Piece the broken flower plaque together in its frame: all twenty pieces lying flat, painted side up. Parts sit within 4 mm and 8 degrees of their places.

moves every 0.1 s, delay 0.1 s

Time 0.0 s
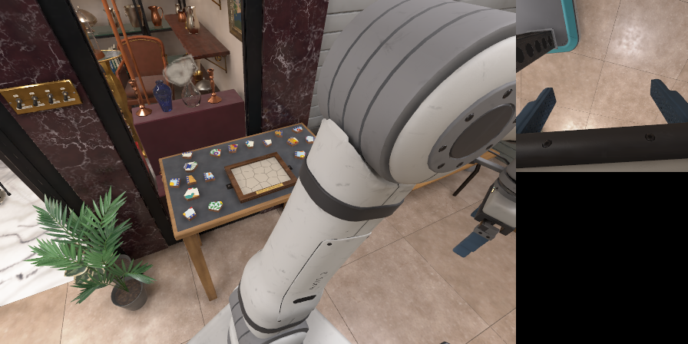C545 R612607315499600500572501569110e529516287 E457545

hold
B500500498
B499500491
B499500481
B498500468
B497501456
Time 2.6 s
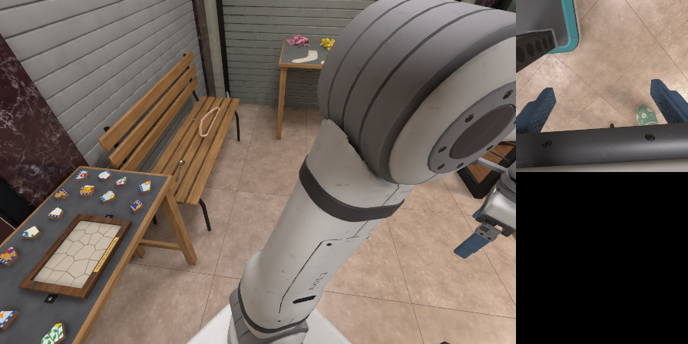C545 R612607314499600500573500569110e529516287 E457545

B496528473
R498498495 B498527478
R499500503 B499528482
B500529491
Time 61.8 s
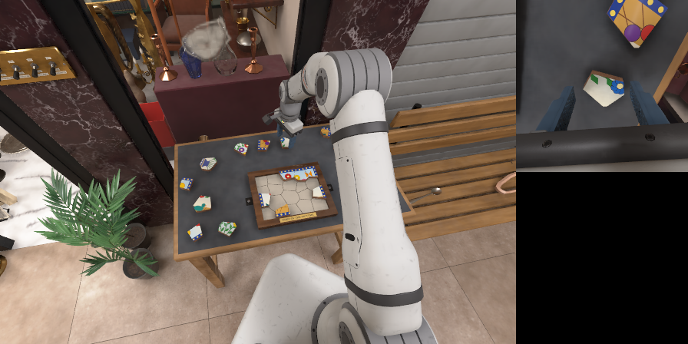C557 R529676402500600500445500584063e540558332 E526557

R500510501
R500508500
R500506500500499500500
R500504500500499500484
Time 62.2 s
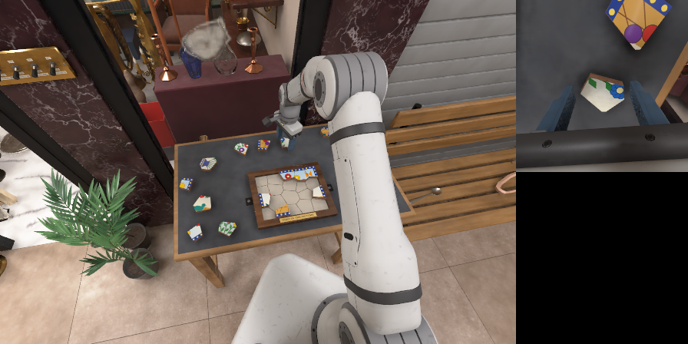C557 R529680403500600500445500584063e540560333 E526557

R500501500500500500500
hold
hold
hold
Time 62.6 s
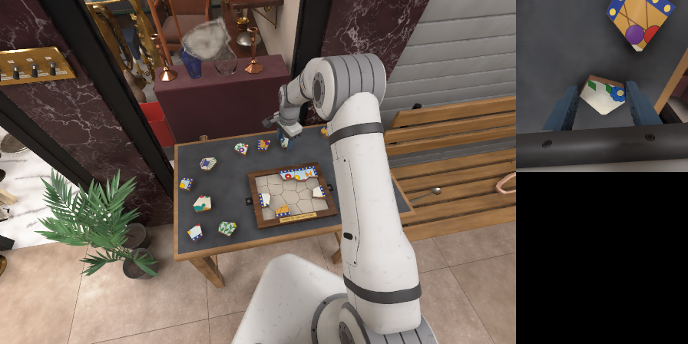C557 R529681403500600500445500583050e540561333 E526557

hold
R500498500500500500495
R500488500
R500478499
R501474495500502500500
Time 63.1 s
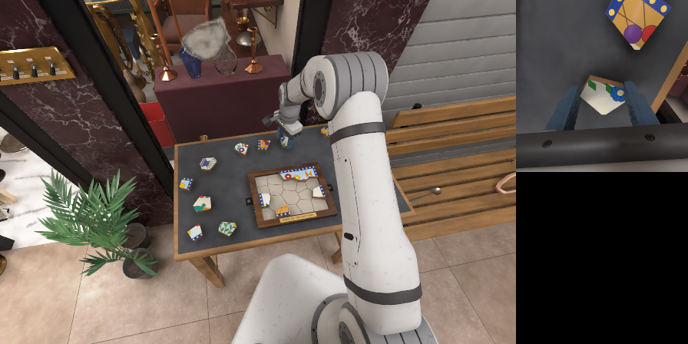C557 R529676403500600500445500583050e540558331 E526557

R502477490500506500500
R506483478500515500500
R509488464500524500500
R511494452499531500500
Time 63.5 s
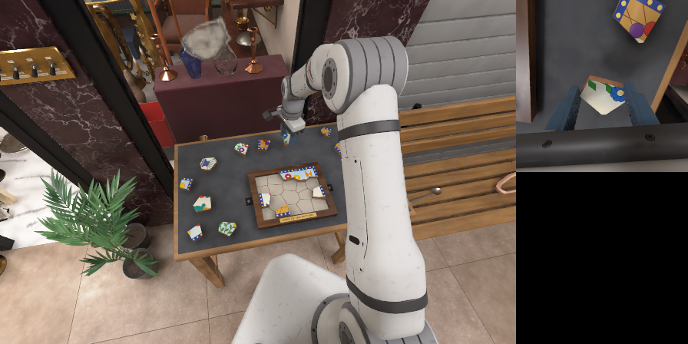C557 R531669394500600500463500593050e542548324 E526557

R512498446499535500500
R513500444500537500500
R514500443500537500500
R514502443499537500500
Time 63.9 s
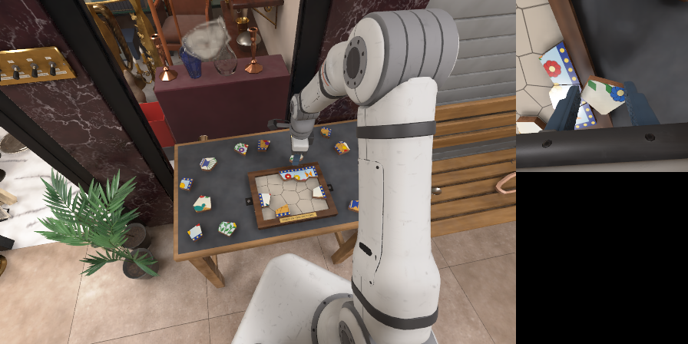C557 R537668371500600501515499599050e544536314 E526557

R513505445499537501500
R512506450500533501500
R510505458500527500500
R506504472499518500500
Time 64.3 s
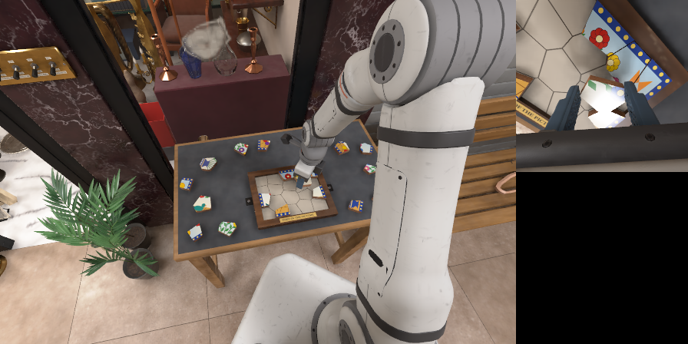C557 R542670350500600501558499581050e547529306 E526557

R503504486499510500500
R502502495
R501500499500501500500
R500499500
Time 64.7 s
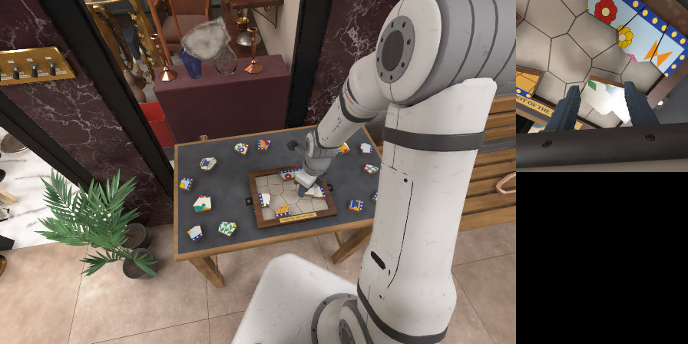C557 R543671346500600500566500575050e547529305 E526557

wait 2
R499502500
R499504501
R500505501
R500505500
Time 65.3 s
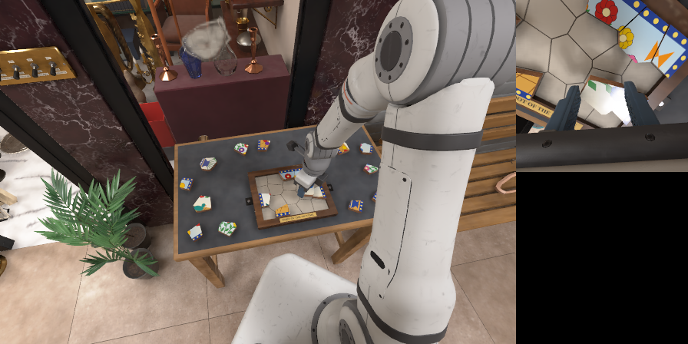C557 R543673346500600500566500575050e547530306 E526557

R500505499
R500506500
R500506500
R500506500
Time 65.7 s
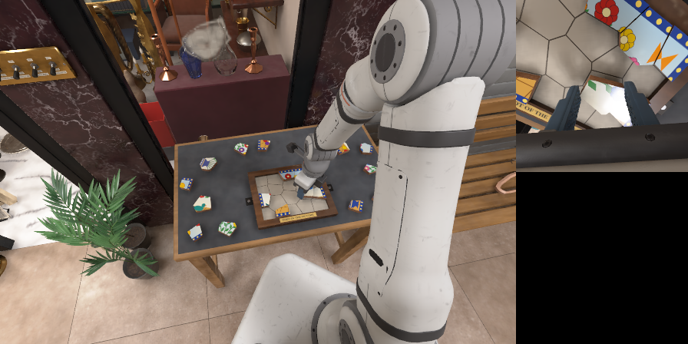C557 R543675346500600500566500575050e547531309 E526557

R500505500
R500503500
R500502500
hold
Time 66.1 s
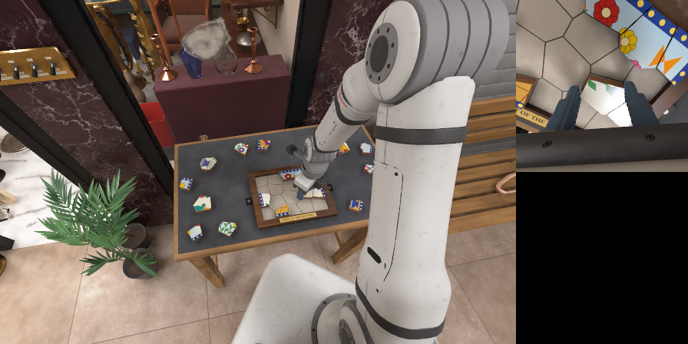C557 R543677346500600500566500575050e547532310 E526557

hold
R500500500500500500510
R500500500500500500506
hold
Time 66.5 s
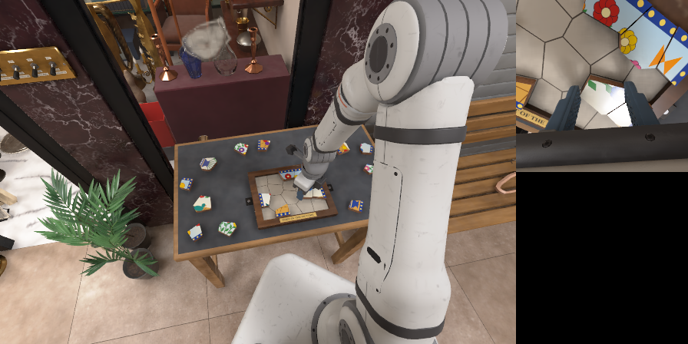C557 R543677346500600500566500575058e547532310 E526557

hold
R500496500
R500489500
R502485501500501500503
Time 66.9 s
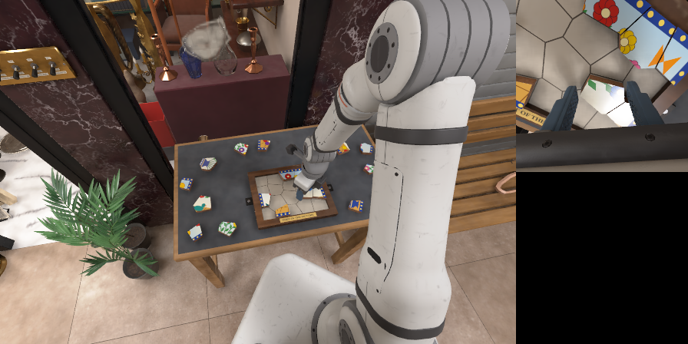C557 R543675346500600500566500575056e547531308 E526557

R507486504500503500500
R516489512500508500500
R527493520500514500500
R536497527500519500500
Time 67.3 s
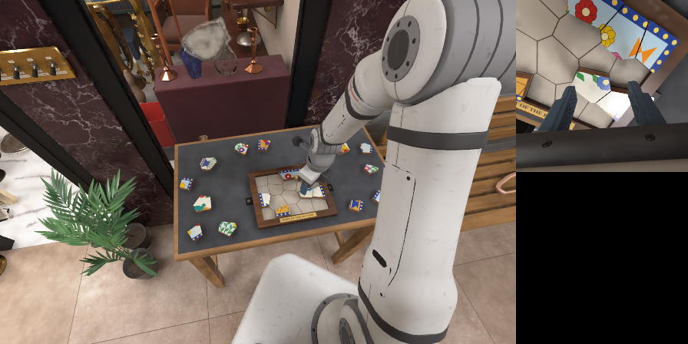C557 R549670351500600500574500568059e551529307 E526557

R542499531500522500500
R545500534500524500500
R546500534500524500500
R545500534500524500500
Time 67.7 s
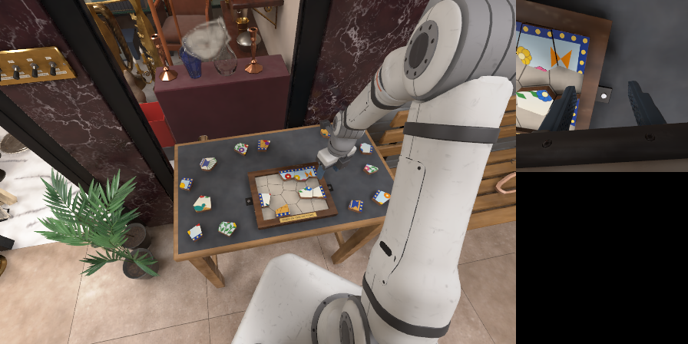C557 R567670365500600500592501539059e561535312 E526557

R545499534500524499500
R545500534500524499500
R545501534501524500500
R545503534501524500500
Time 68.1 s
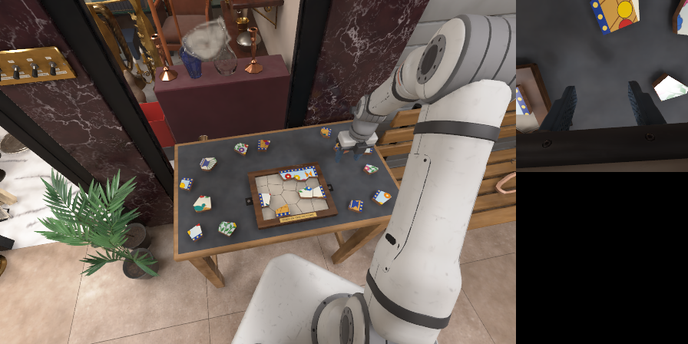C557 R586670380500600500600500505059e571543319 E526557

R545506533500523500500
R542509531500522499500
R537510528501519499500
R527509521501514500500
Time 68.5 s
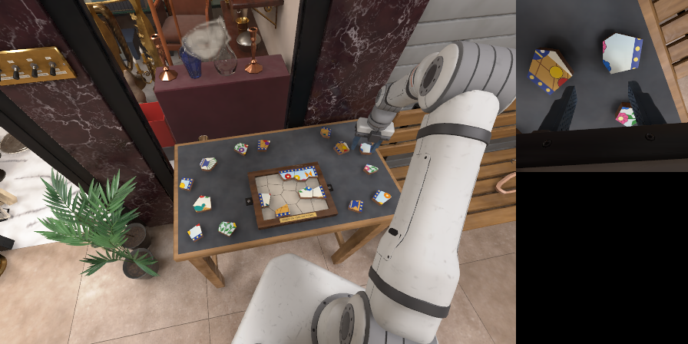C557 R604674393500600499596500473059e580555326 E526557

R516508512501509500500
R507505505
R502501502500501499500
hold
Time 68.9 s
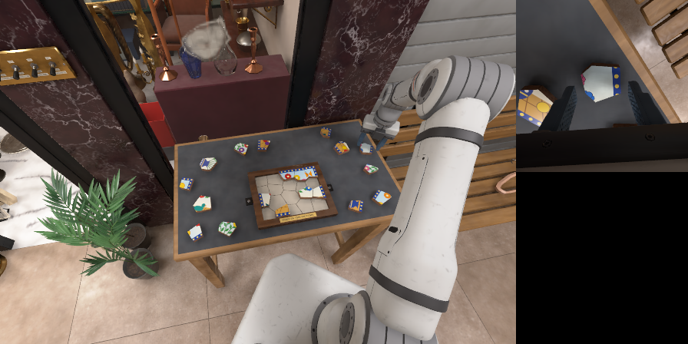C557 R608676396500600500594500465059e583559328 E526557

R500500500500500500500
hold
hold
R500504500
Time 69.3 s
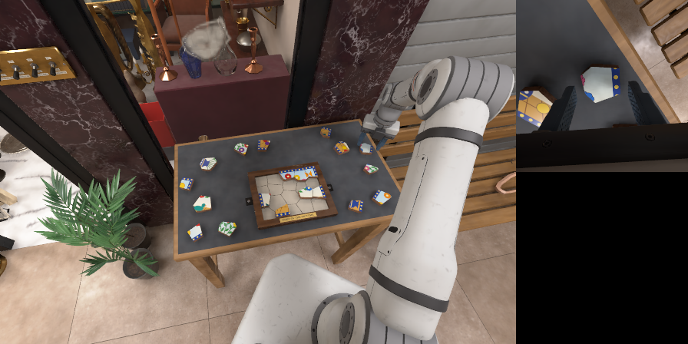C557 R608676396500600500594500465059e583559328 E526557

R500509501
R500511501
R500509501
R500505500
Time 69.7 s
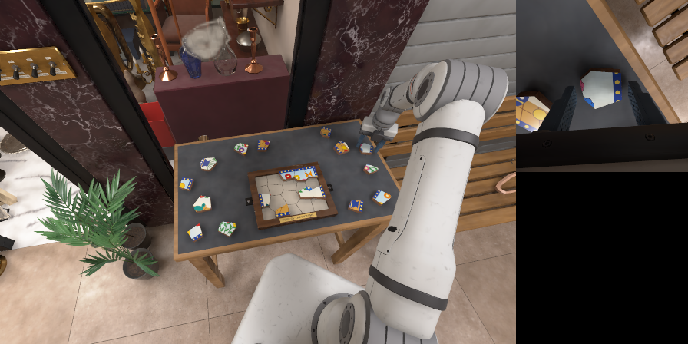C557 R608680397500600500594500465059e583562329 E526557

R500502500
R500501500
R500500500500499500483
hold
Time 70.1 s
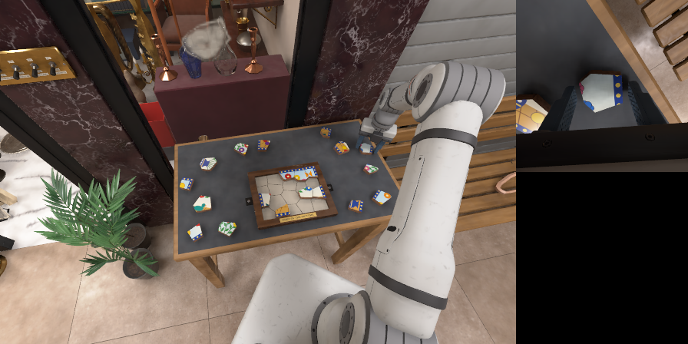C557 R608681397500600500594500466059e584562329 E526557

R500500500500500500500
hold
hold
hold
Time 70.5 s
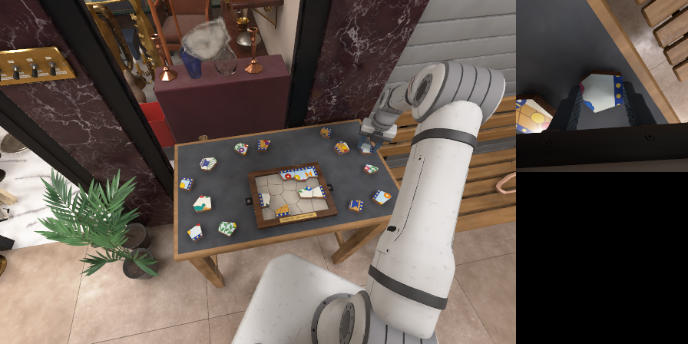C557 R608681397500600500594500466046e584563330 E526557

R500498500
R500488499500500500495
R499477499
R497473497500499500500
R492477494500498500500
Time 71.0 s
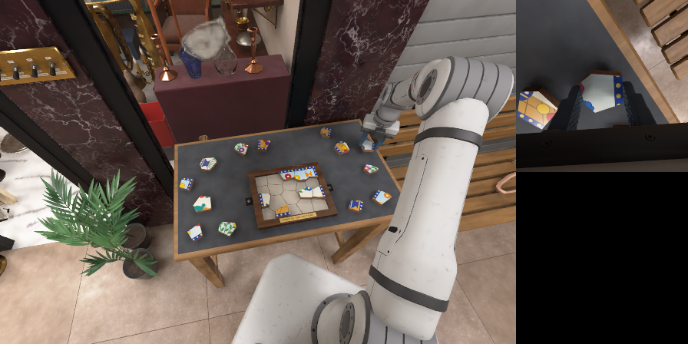C557 R608674397500600500594500466046e582558327 E526557

R481483487500495500500
R470488479500492500500
R460494472500489500500
R455498468500488500500
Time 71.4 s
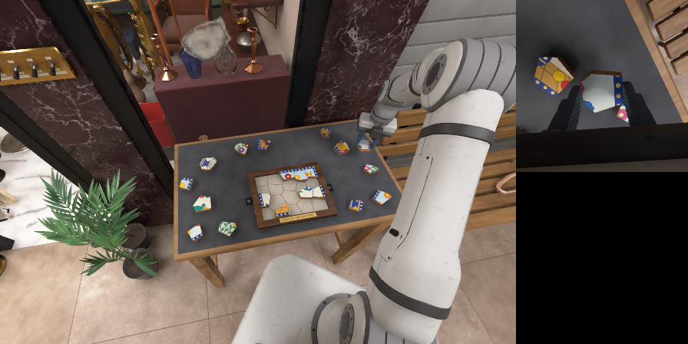C557 R597668388500600500597500477046e576547322 E526557

R453499466500488500500
R453499466500487500500
R452500466499487501500
R452501466499487501500
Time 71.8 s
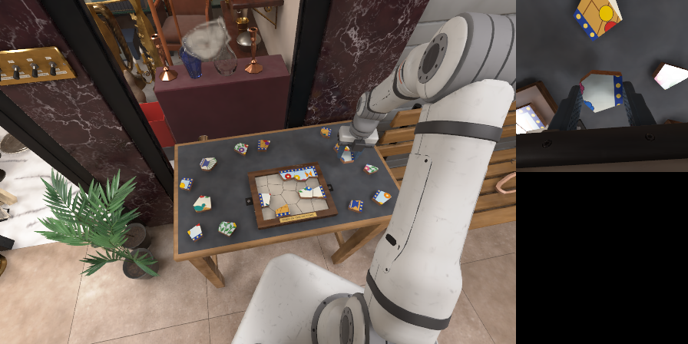C557 R577668374500600500600500495046e566538315 E526557

R453503466500487500500
R454504467500488500500
R458505471500489500500
R465505476499491501500
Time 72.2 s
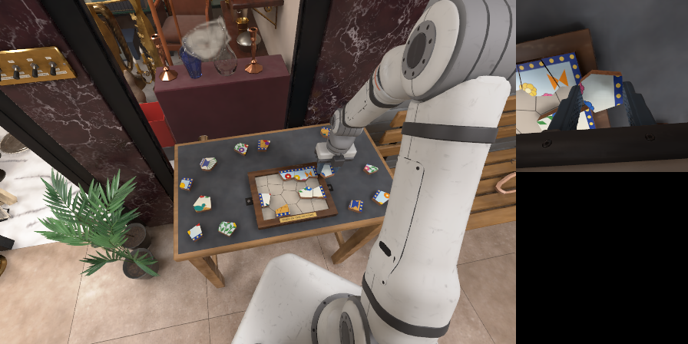C557 R558670360501600501599499513046e556532310 E526557

R477505484499494501500
R488504491500497500500
R496502497500499500500
hold
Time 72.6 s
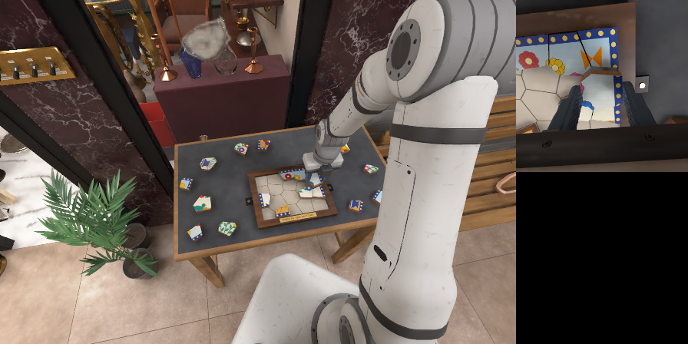C557 R551672355500600500598500519046e552532309 E526557

hold
hold
R500501500500499500500
R500503500
R500505500
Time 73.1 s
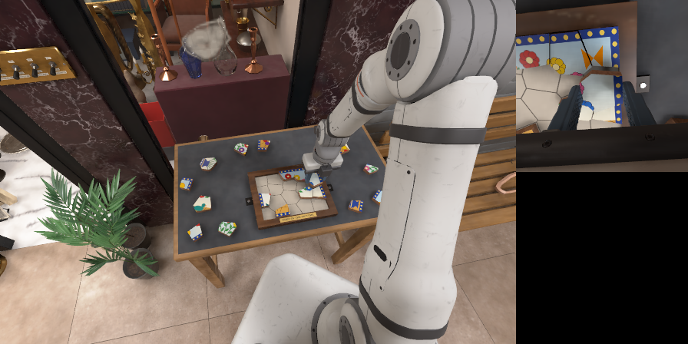C557 R551672356500600500598500520046e552532310 E526557

R500506500
R500505500
R500505500
R500506500
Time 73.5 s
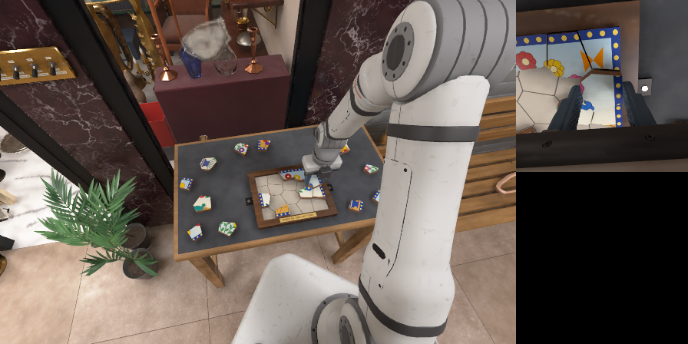C557 R551674356500600500598500520046e552533311 E526557

R500506499
R500505499
R500503500
R500502500
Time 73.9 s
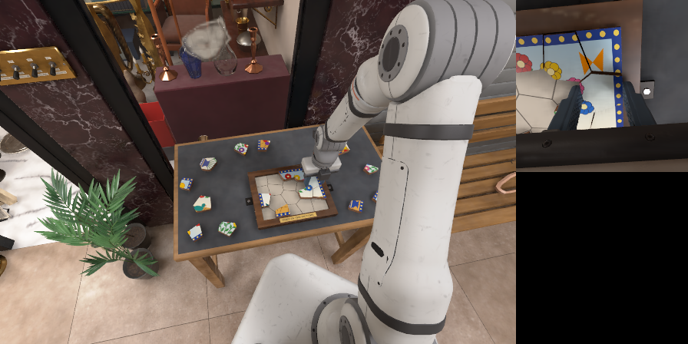C557 R551677355500600500598500520046e552535313 E526557

hold
hold
hold
R500500500500500500510
R500500500500500500506
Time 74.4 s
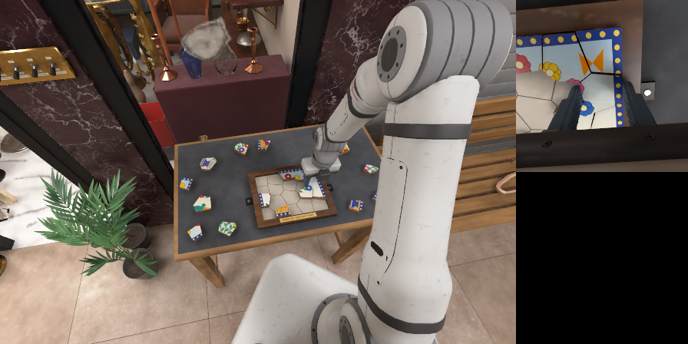C557 R552677355500600500598500520046e552535313 E526557

hold
hold
R500496500
R500490500
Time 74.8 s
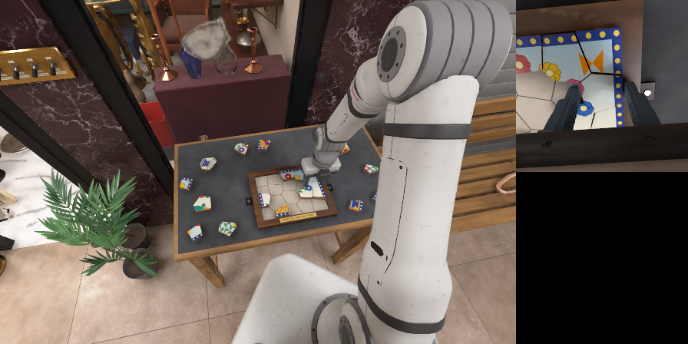C557 R552677355500600500598500520052e552535313 E526557

R501485502500500500508
R503485507
R507489519500498500500
R512493535500497500500
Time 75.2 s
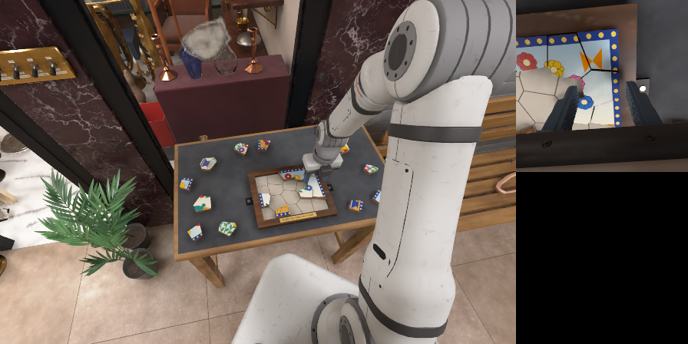C557 R552672358500600500598500520060e553533311 E526557

R517497548500496500500
R520499556500496500500
R522500559500495500500
R522500560500495500500
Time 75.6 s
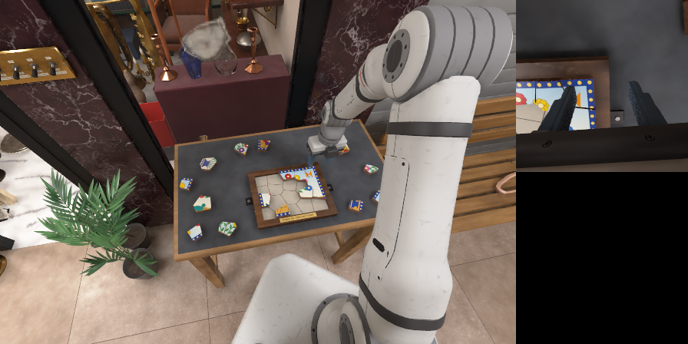C557 R559670378500600500597500526060e557542320 E526557

R522502561500495499500
R522506561501496499500
R520509558501496500500
R518511551501496500500
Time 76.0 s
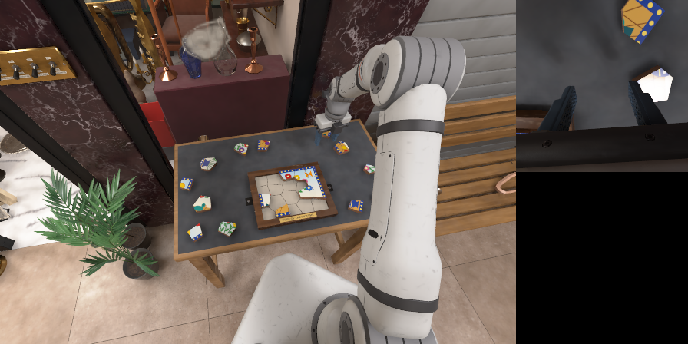C557 R568672404500600499595500532060e562558332 E526557

R514510539501497500500
R508508523501498500500
R504505511
hold
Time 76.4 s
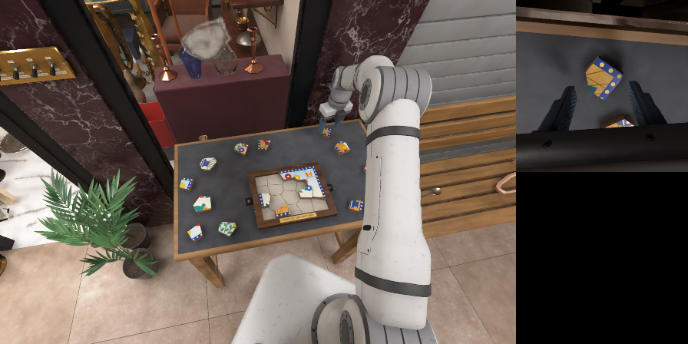C557 R573676418500600499593501536060e564571338 E526557

hold
hold
R500504501
R500509502
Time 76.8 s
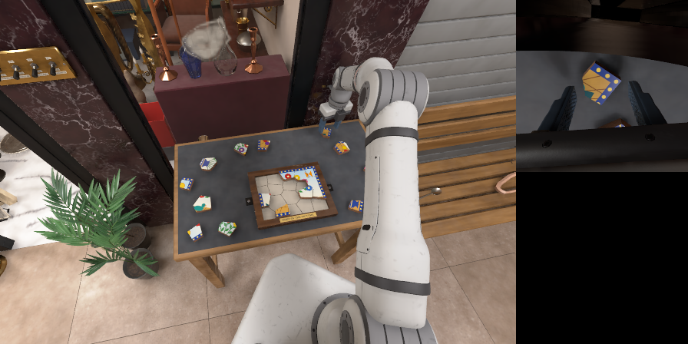C557 R573677419500600500593500536060e564571338 E526557

R500511501
R500509500
R500505500
R500503500500499500483
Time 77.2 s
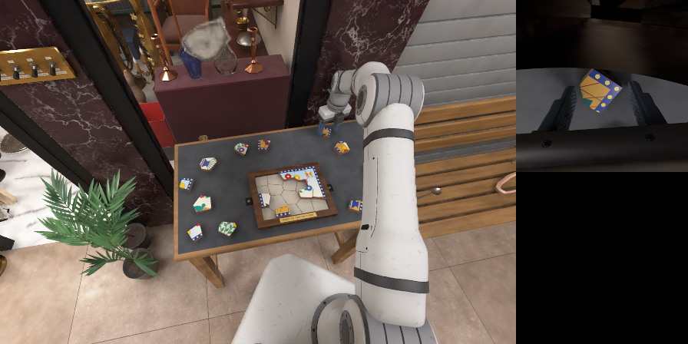C557 R573681419500600500593500536060e564574339 E526557

hold
hold
hold
hold
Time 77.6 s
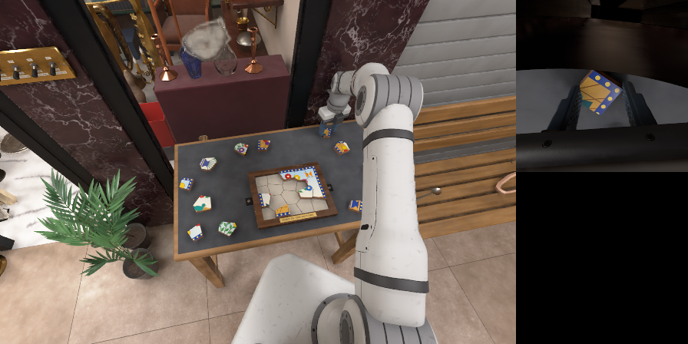C557 R573681419500600500593500537046e564574340 E526557

hold
R500498500500500500495
R500488499
R500476497500501500500
R498472494500503500500
R494476491500507500500
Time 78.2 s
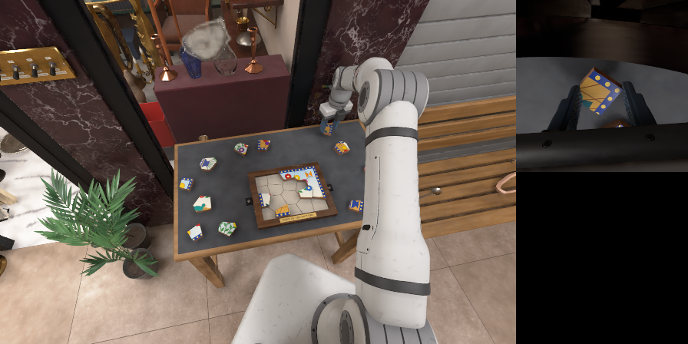C557 R573673418500600500594500535046e564568337 E526557

R486483481500516500500
R478488469500526500500
R471493459500534500500
R467497454499538500500
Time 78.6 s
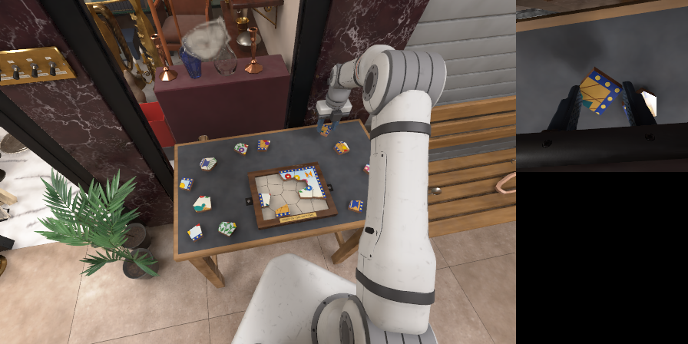C557 R565668406500600501600500502046e559555330 E526557

R465500451499540501500
R466500450500541501500
R466500450500541501500
R466500450500541501500
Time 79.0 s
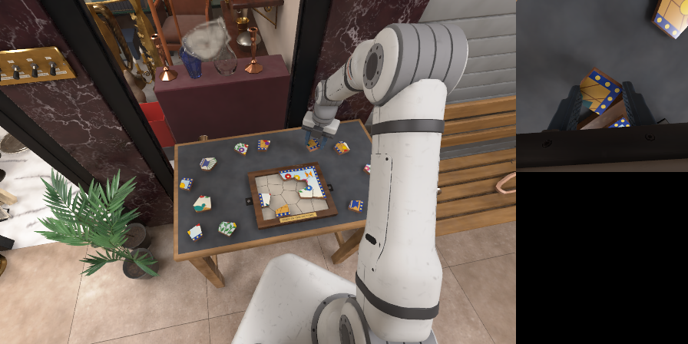C557 R551668385500600500584500446046e552542320 E526557

R466500450499541501500
R466499450499542501500
R466500450500542501500
R466500450500541500500
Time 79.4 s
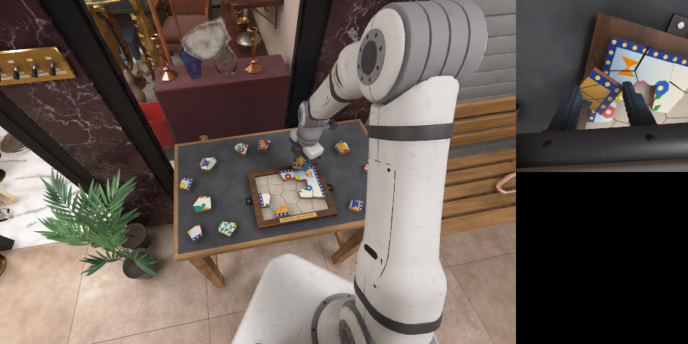C557 R537668364500600500539500408046e544533310 E526557

R466500450499541501500
R466500451499541501500
R466502451500541501500
R466504451500541501500
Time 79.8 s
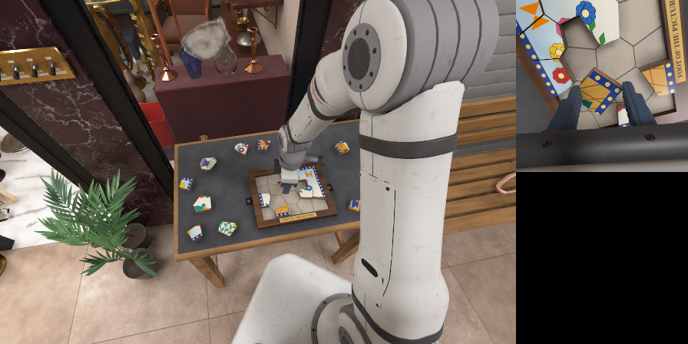C557 R523669343500600500481500402046e536527301 E526557

R470506456499537501500
R475506464499531501500
R483505476500520500500
R491503487500511500500
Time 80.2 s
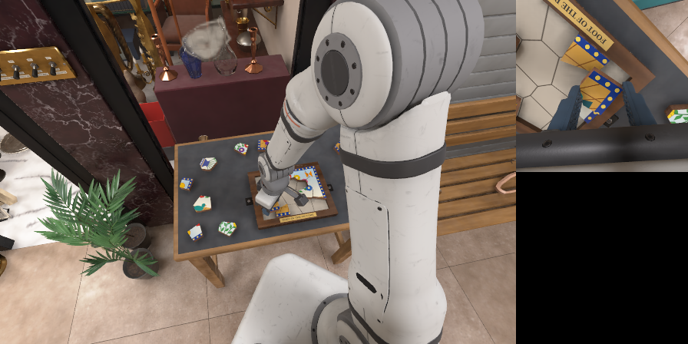C557 R513671327500600500441500420046e528526296 E526557

R497502495
hold
hold
hold
R500500501
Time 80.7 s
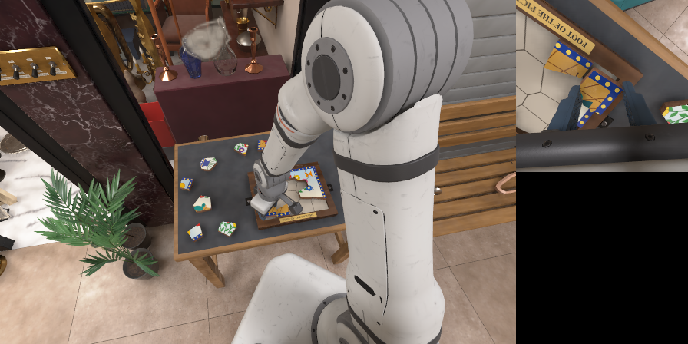C557 R512671326500600500438500422046e528526295 E526557

R500502501
R500504501
R500505501
R500505501
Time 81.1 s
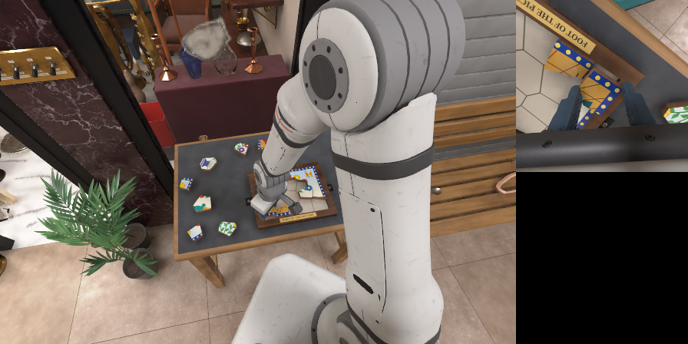C557 R512673326500600500438500422046e527527297 E526557

R500506500
R500506499
R500506499
R500505500
